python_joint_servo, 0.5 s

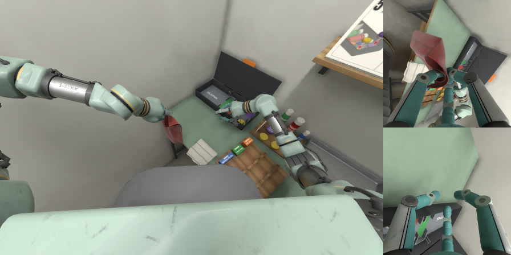R joints 29 32 -21 85 96 -82 -4, 574 -192 903, 35 64 -68, 62 39 68, 32, tips 0 -24 147, 21 12 147, -20 12 147. L joints 103 39 -120 133 58 -61 -40, 476 87 1044, 50 -35 -79, 87 25 43, 0, tips 0 5 147, 4 -8 148, -8 0 147. Torso joints 468. Base. Head -3 56. Camera 97 -4 1491, 55 -3 -83, -5 -100 0
right.servo_j([0.497, 0.552, -0.365, 1.489, 1.668, -1.435, -0.071])
right.gripper.move(0.032)
right.move_thumb(0.000, -0.024, 0.147)
right.move_index(0.021, 0.012, 0.147)
right.move_middle(-0.020, 0.012, 0.147)
left.servo_j([1.792, 0.679, -2.097, 2.318, 1.012, -1.073, -0.699])
left.gripper.move(0.000)
left.move_thumb(0.000, 0.005, 0.147)
left.move_index(0.004, -0.008, 0.148)
left.move_middle(-0.008, 0.000, 0.147)
torso.move(0.468)
base.move(0.000, 0.000, 0.000)
head.move(-0.052, 0.979)

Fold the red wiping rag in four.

right.move_index(0.020, 0.011, 0.147)
left.servo_j([1.991, 0.520, -2.183, 2.151, 1.546, -0.973, -0.996])
left.gripper.move(0.043)
left.move_thumb(0.000, -0.024, 0.127)
left.move_index(-0.028, 0.016, 0.115)
left.move_middle(0.029, 0.016, 0.115)
